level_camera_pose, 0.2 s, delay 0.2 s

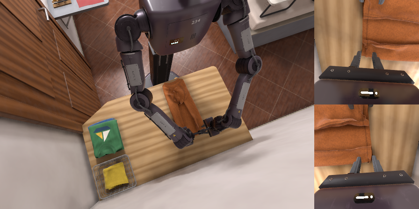R 198 1116 84, 13 99 5, 34 0 -94, 34. L 330 1117 133, -13 99 -5, -34 0 94, 34. Base. Camera 1159, 1 96 26, 100 -1 0
R549779271513599505534500406034 L582779283487599495466500594034 B500500500

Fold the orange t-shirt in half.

hold
